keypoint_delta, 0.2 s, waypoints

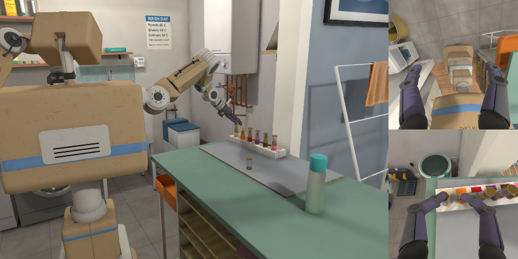R 226 373 1428, 65 70 31, 42 1 -91, 29, tips 0 -22 145, 0 23 147. L -611 216 1228, 0 100 0, 93 0 36, 126, tips 0 75 146, 0 -74 147. Base. Camera 501, -1 27 96, 100 2 0

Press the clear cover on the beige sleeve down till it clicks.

R501513500497503501501502493t500498501i500500500 L500500500500501499500500499 B500500500
